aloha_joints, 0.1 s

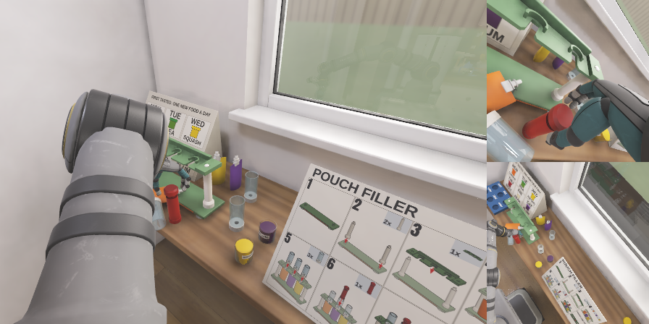R joints -48 64 24 57 -63 72 111, 422 435 119, 0 0 -100, 91 -42 0, 54, tips 13 6 104, 18 72 105, 3 73 105. Torso joints 549. Base. Camera 109 -46 532, 69 51 -51, 61 -79 4
[-0.844, 1.110, 0.426, 1.002, -1.104, 1.263, 1.940, 0.67, 0.013, 0.006, 0.104, 0.018, 0.072, 0.105, 0.003, 0.073, 0.105, 0.549, 0.000, 0.000, 0.000]

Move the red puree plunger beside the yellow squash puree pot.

[-0.846, 1.115, 0.426, 0.990, -1.103, 1.266, 1.935, 0.54, 0.013, 0.011, 0.104, 0.018, 0.068, 0.105, 0.003, 0.068, 0.105, 0.549, 0.000, 0.000, 0.000]
